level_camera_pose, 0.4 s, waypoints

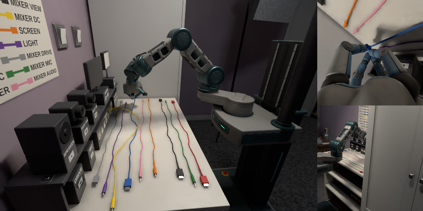R -165 354 980, -15 74 66, -99 -6 -15, 18, tips 0 -26 157, 7 0 158, 0 11 160, -6 0 158. Base. Camera 430, 0 40 92, 100 -1 0
R459589495485574566401494485018t500500500i500500500m500500500r500500500 B500500500

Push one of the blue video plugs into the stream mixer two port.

R460588482467574558410494456002t500519491i472500480m500466476r529500479
